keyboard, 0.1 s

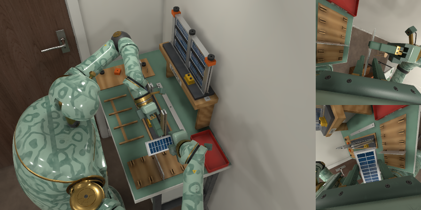R 67 997 601, -25 71 66, 26 71 -66, 55. L 10 965 622, 42 69 -59, 25 -71 -66, 24. Base. Camera 1259, 1 79 61, 100 -1 0

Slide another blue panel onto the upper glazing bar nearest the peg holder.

R> x6 L> d2 f4 s3
